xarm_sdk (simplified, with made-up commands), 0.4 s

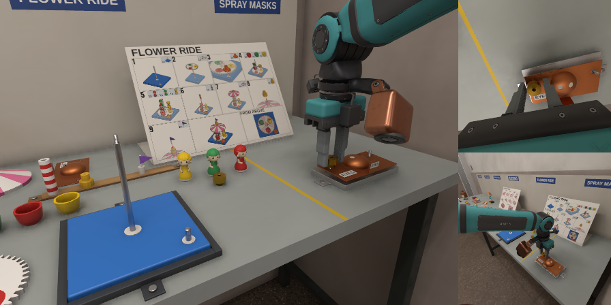R 739 -121 43, 0 0 -100, 4 -100 0, 34. Camera 346 283 263, 85 -39 -36, -43 -90 -3
arm.set_servo_cartesian([738.6, -121.2, 42.6, 179.8, 0.1, 2.5])
arm.set_gripper_position(265)

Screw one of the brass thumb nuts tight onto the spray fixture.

arm.set_servo_cartesian([737.4, -120.7, 42.9, 179.9, 0.1, 23.6])
